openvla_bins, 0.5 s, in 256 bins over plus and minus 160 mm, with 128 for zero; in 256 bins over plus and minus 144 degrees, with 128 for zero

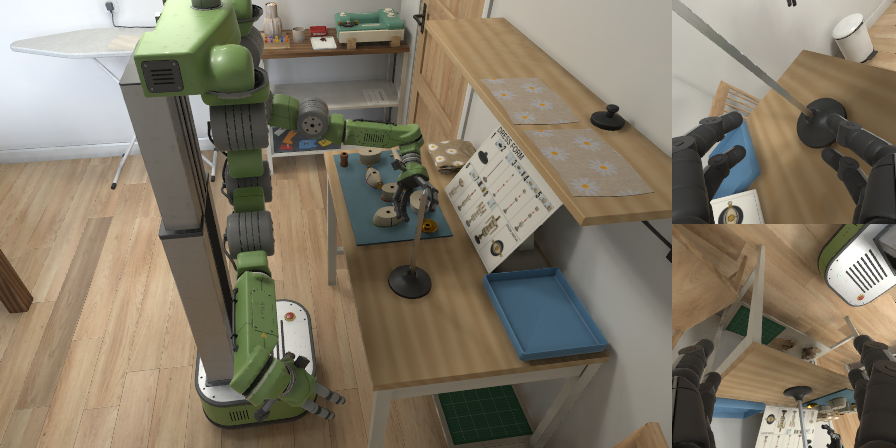R -56 345 1006, 30 36 88, -74 -49 45, 126, tips 18 -74 147, 18 74 147, -18 74 147, -18 -74 147. L 231 -37 1360, 1 92 -40, -68 30 67, 78, tips 19 47 147, 18 -47 147, -18 -47 147, -18 47 146. Base. Camera 1049, 1 -75 -67

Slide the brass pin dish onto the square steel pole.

128 128 128 128 128 128 255 128 128 128 128 128 128 128 128 128 128 128 128 144 117 167 146 158 117 158 128 128 128 128 128 128 128 128 128 128 128 128 128 128 128
